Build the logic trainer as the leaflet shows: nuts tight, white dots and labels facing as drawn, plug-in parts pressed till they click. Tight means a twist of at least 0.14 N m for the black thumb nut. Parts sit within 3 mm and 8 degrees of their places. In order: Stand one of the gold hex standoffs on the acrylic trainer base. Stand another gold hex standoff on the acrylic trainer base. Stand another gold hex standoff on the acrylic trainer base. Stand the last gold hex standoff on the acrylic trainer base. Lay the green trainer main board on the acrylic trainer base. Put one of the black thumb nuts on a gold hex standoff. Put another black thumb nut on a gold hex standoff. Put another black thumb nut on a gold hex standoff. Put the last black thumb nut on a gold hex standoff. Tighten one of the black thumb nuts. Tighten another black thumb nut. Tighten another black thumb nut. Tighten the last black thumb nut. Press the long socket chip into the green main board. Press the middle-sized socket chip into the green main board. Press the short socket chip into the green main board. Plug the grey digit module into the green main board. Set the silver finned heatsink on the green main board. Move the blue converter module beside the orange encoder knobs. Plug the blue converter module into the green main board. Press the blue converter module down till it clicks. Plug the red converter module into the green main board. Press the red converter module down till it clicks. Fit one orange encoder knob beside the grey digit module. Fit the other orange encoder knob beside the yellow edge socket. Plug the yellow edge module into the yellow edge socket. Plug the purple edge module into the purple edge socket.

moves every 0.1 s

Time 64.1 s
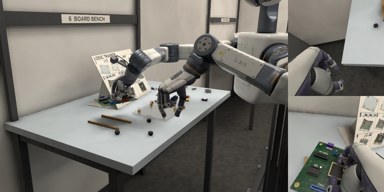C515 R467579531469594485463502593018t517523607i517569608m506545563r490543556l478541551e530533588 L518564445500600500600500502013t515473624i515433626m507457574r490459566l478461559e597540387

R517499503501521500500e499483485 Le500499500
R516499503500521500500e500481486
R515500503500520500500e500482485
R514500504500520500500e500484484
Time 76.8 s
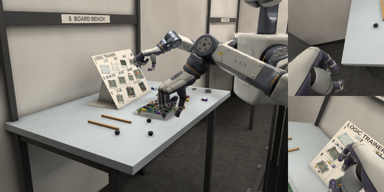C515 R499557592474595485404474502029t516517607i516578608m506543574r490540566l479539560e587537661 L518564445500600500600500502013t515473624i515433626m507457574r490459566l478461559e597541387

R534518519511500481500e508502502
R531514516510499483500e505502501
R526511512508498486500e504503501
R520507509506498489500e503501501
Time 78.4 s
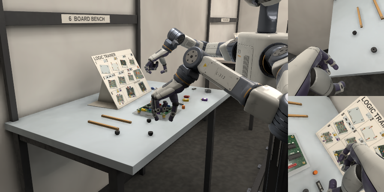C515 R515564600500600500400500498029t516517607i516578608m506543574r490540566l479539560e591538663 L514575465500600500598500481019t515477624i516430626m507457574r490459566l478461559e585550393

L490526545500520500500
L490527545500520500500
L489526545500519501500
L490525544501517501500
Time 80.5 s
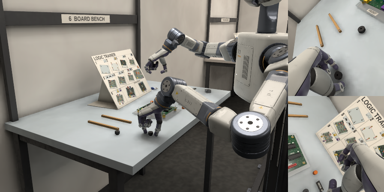C515 R515564600500600500400500498029t516517607i516578608m506543574r490540566l479539560e591538663 L504600494500600500584500446019t515477624i516430626m507457574r490459566l478461559e568568411

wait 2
Lt500494500i500506500
hold
Li500506500
Lt500496500i500506500
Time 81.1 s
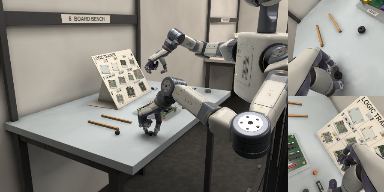C515 R515564600500600500400500498029t516517607i516578608m506543574r490540566l479539560e591538663 L504600494500600500584500446011t515471624i516435626m507457574r490459566l478461559e568568411

Lt500496500i500506500
Li501507500
Lt500497499i501505498
Lt500493498i501508497m500500498r500500498l501499498
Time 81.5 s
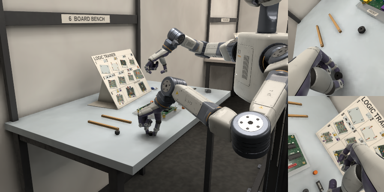C515 R515564600500600500400500498029t516517607i516578608m506543574r490540566l479539560e591538663 L504600494500600500584500446008t515471625i516439626m507457574r490459566l478461559e568568411

Lt501488496i502511495m500500497r500500497
Lm500500497l501499497
Lt501491498i501508498m500500497r500500497
Lt501495499i500505499m500500497r500500497l500500498
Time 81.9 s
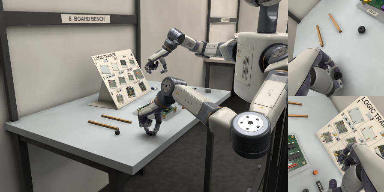C515 R515564600500600500400500498029t516517607i516578608m506543574r490540566l479539560e591538663 L504600494500600500584500446006t515469624i516440625m507457571r490459562l479460556e568568411

Lm500500497l500500498
Lm500500497r500499498l500500498
Lm500499498
L500498500
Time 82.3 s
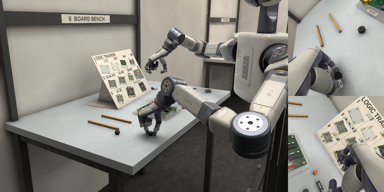C515 R515564600500600500400500498029t516517607i516578608m506543574r490540566l479539560e591538663 L504600494500600500584500446007t516470624i516439626m507456567r490459560l479460554e568568411

L500490500500501500500
L501480501500502500500
L503469509500505500500
L507464519500509500500
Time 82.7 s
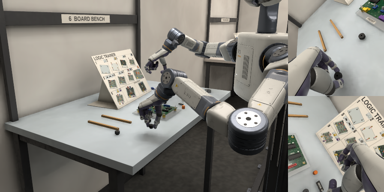C515 R515564600500600500400500498029t516517607i516578608m506543574r490540566l479539560e591538663 L505591497500600500581500442008t516470624i516439626m507456567r490459559l479460554e565565412

L512468533500513500500
L516479543500514500500
L518489549500515500500
L519495551500515500500
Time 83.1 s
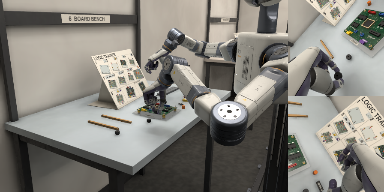C515 R515564600500600500400500498029t516517607i516578608m506543574r490540566l479539560e591538663 L511583514499600500568500427008t516470624i516439626m507456567r490459559l479460554e556564421

L519500551500515500500
L519502550500514500500e481503534
L518506548501514500500e484503534
L516510543501512500500
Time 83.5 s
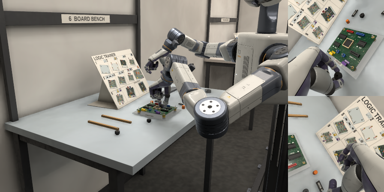C515 R515564600500600500400500498029t516517607i516578608m506543574r490540566l479539560e591538663 L519585534500600500552500414008t516470624i516439626m507456567r490459559l479460554e548565435

L511516530500508500500t500494498
L506518516500505500500t500494499
L503513505
hold
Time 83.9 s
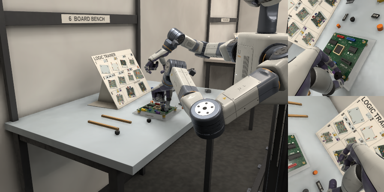C515 R515564600500600500400500498029t516517607i516578608m506543574r490540566l479539560e591538663 L521590540500600500546500411008t515470624i516439626m507456567r490459559l479460554e546568442

L500501500
hold
hold
L500501500
L500503501
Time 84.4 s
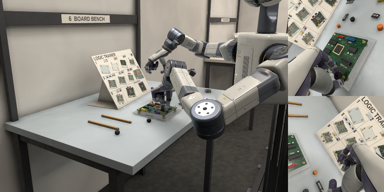C515 R515564600500600500400500498029t516517607i516578608m506543574r490540566l479539560e591538663 L521591541500600500546500411008t515470625i516439626m507456567r490459559l479460554e547568442

L500505501
L500505501
L500506500
L500506500
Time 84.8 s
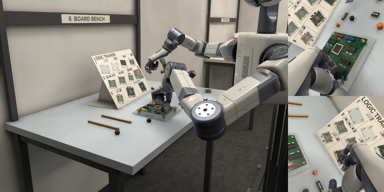C515 R515564600500600500400500498029t516517607i516578608m506543574r490540566l479539560e591538663 L521593541499600500546500411007t515470625i516439626m507456567r490459559l479460554e547569442

L500506500
L500499500t502492498i501508498r500500499l500499499
Lm500500499r500499498
Lm500500498l500499499
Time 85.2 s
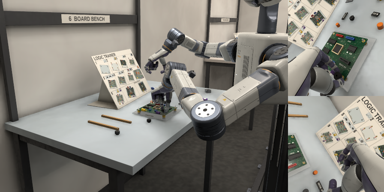C515 R515564600500600500400500498029t516517607i516578608m506543574r490540566l479539560e591538663 L521592541500600500546500411007t516469625i516440626m507456566r490458558l478459553e547569442

Lt500492498
hold
hold
Lt500494498i500505498
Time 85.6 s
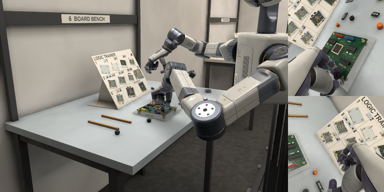C515 R515564600500600500400500498029t516517607i516578608m506543574r490540566l479539560e591538663 L521592541500600500546500411007t516469624i516440626m507456565r490458558l478459553e547569442

L500498500m500500501r500500501
Ll501501501
L501498500m500500502
L501501500
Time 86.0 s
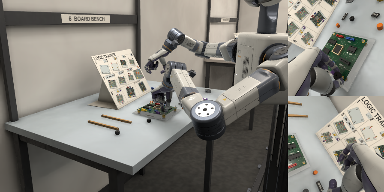C515 R515564600500600500400500498029t516517607i516578608m506543574r490540566l479539560e591538663 L521592541500600500546500411007t515469624i515439625m507456566r490458559l479460553e547569442

L500503500
L500505499
L500506499
L500506500
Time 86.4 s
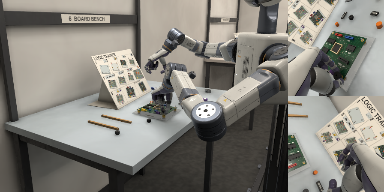C515 R515564600500600500400500498029t516517607i516578608m506543574r490540566l479539560e591538663 L521594541500600500546500411007t515469624i515439625m507456567r490458559l479460554e548570441

L500506500
L500504500
Lr500501500
Li501505499
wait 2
Lt500497499i500503499
Lt500499500i500501500
Lt500502500i500498500
Lt500504500i500496500
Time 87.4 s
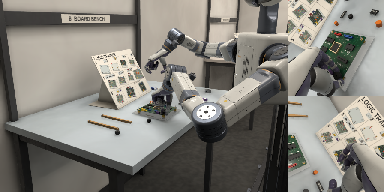C515 R515564600500600500400500498029t516517607i516578608m506543574r490540566l479539560e591538663 L521595541499600500546500411010t516471624i516438626m507456567r490459559l479460554e548571441

Lt500506500i499493500m500500501r500500501l500500501
Lt500504500i499492500m500500502r500500502l500500503
Lt500501500i499492500m499499503
Lm499500502r500500502l500500503
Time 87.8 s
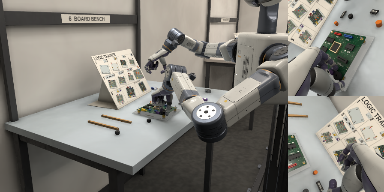C515 R515564600500600500400500498029t516517607i516578608m506543574r490540566l479539560e591538663 L521595541500600500546500411018t515475624i515430625m506455569r490459561l479460556e548571441

Lm500500502r500500502
Lm500500502l500500502
Lm500500502r500500502
Li500501500m500500502
Lm500500502r500500502l500501501
Lt500502500i500501500
L499492500m500500501r500501501
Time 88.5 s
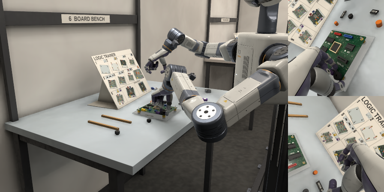C515 R515564600500600500400500498029t516517607i516578608m506543574r490540566l479539560e591538663 L521595541500600500546500411019t515476624i515429625m506456573r490459565l478461559e548571441

L498482498m500501501r500501501
L488475490l501500500
L476477479i500501500
L466487471m500500501
